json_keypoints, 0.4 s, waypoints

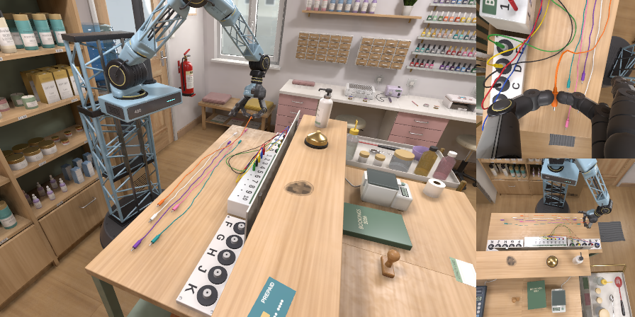R 535 373 165, 7 -27 -96, -95 -32 2, 3, tips 0 -15 158, 30 107 170, 0 12 160, -30 99 174. Camera 1168 -727 682, -46 72 -52, 83 56 4
{"arm": {"points": [526.5, 405.5, 280.1, 545.8, 376.7, 164.6, 523.6, 369.2, 165.2], "thumb": [0.0, -15.1, 158.0], "index": [30.3, 107.5, 170.2], "middle": [0.0, 11.7, 160.4], "ring": [-30.3, 99.1, 174.2]}}

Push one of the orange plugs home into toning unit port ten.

{"arm": {"points": [554.2, 313.4, 271.8, 588.9, 262.0, 168.6, 570.5, 254.1, 168.3], "thumb": [0.0, -7.3, 153.8], "index": [30.3, 96.9, 175.5], "middle": [0.0, -1.2, 153.3], "ring": [-30.3, 95.6, 175.3]}}
